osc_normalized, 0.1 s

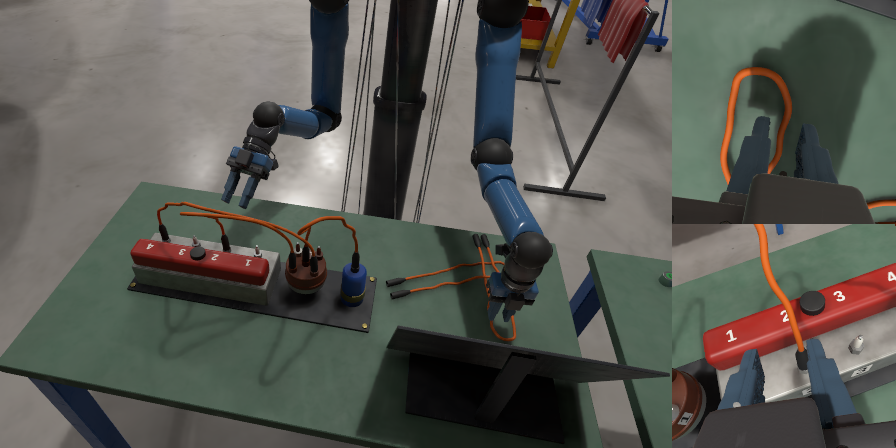R 533 -345 219, 80 -17 -57, -21 -98 1, 37. L 608 315 54, 0 0 -100, 9 -100 0, 24. Base. Camera 1288 17 930, -71 -11 -70, -18 98 3

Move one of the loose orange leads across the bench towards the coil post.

[0.000, 0.000, 0.000, 0.000, 0.000, 0.000, 0.22, -0.003, -0.004, -0.027, 0.000, 0.000, 0.014, 0.49, 0.000, 0.000, 0.000]
